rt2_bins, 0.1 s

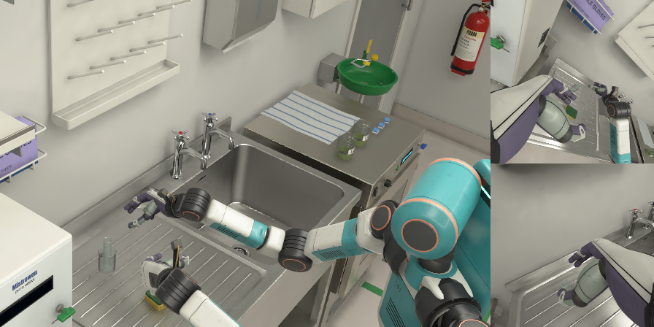R 626 -565 230, 76 2 -65, 2 -100 -1, 57, tips 15 12 122, 23 83 123, 6 84 123, -8 31 78, -19 32 70. L 572 -194 397, -55 -76 -34, -82 41 40, 52, tips 15 -14 122, 24 -81 123, 6 -81 123, -8 -31 78, -18 -32 70. Camera 812 1020 1511, -25 -80 -55, -97 21 13

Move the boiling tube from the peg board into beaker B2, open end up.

0 129 129 129 128 128 128 99 128 128 128 128 128 128 128 128 128 128 128 128 128 128 128 129 129 128 128 128 128 112 128 128 128 128 128 128 128 128 128 128 128 128 128 128 128
